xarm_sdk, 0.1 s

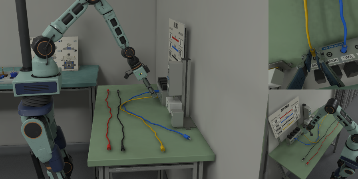R 609 21 921, 50 -6 -86, 11 99 0, 14. Base. Camera 225 -1653 1469, 15 94 -29, 99 -16 -1
arm.set_servo_cartesian([608.8, 20.6, 920.6, -179.9, 30.2, 174.0])
arm.set_gripper_position(89)
base.move(0.0, 0.0, 0.0)

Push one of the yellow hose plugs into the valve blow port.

arm.set_servo_cartesian([616.2, 19.8, 921.1, -179.9, 30.3, 174.0])
arm.set_gripper_position(45)
base.move(0.1, 0.0, 0.0)
